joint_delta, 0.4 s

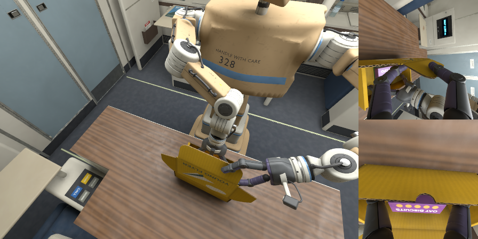R joints 101 -16 -114 67 -67 0 84, 462 1 16, 30 0 -96, 0 100 0, 126, tips 0 -75 146, 0 75 146. L joints 92 40 -88 90 -28 17 -110, 541 69 217, 34 -84 -42, -4 -46 89, 46, tips 0 31 146, 0 -31 146. Torso joints 443. Base. Camera 708 7 683, -50 -26 -82, -41 91 -4

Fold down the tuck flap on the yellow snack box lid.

R498501499501501499500500t500500500i500499500 L331576471647815343084501t500501500i500501500 B500500500
